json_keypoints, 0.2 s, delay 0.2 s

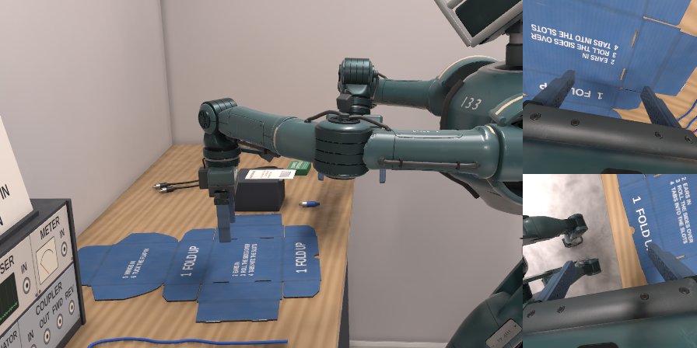R 321 -82 153, 9 39 -92, 99 -10 6, 110. L 563 41 101, -1 2 -100, 0 100 2, 101. Base. Camera 426 1420 595, 5 -96 -28, -100 -4 -5
{"right": {"points": [310.5, -128.5, 263.4, 256.8, -75.8, 149.6, 385.9, -88.5, 157.0]}, "left": {"points": [564.1, 39.2, 221.1, 563.4, 101.7, 102.2, 563.2, -19.3, 100.1]}, "base": [0.0, 0.0, 0.000]}

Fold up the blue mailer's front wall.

{"right": {"points": [317.1, -121.8, 266.8, 287.1, -95.5, 136.3, 412.1, -98.3, 171.7]}, "left": {"points": [564.1, 39.2, 221.2, 563.4, 101.6, 102.2, 563.2, -19.3, 100.2]}, "base": [-0.1, -0.1, 0.000]}
